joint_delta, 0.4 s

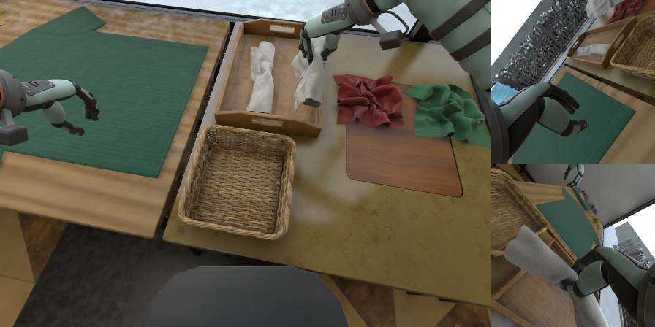R joints 70 51 -38 89 113 -87 -8, 583 -131 203, 14 -3 -99, 24 97 0, 0, tips 13 26 104, 19 37 104, 4 40 105. L joints 31 101 -22 133 90 -56 51, 433 298 186, 0 -1 -100, -93 37 0, 22, tips 13 -22 104, 18 -57 105, 4 -56 105. Torso joints 193. Base. Head 0 52. Camera 164 7 542, 46 0 -89, 0 -100 1

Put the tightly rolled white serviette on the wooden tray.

R500500500500501500500501t501513496i497494497m500497498 L500500500501500500501501t500500500i500500500m499500500 B505513505
